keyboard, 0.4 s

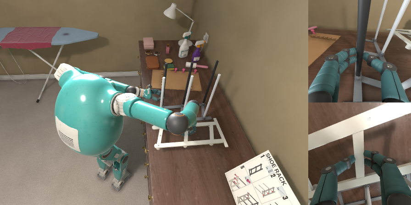R 248 997 686, -1 99 -11, -99 0 17, 16, tips 0 -18 145, 12 15 146, -12 15 146. L 99 969 995, 96 27 10, 11 -1 -99, 11, tips 0 15 144, 12 -13 147, -12 -13 147. Base. Camera 1105, 3 72 69, 100 -4 0

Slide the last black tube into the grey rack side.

R> x15 L> z21 thumb 0 15 2 index 0 -15 1 middle 0 -15 0
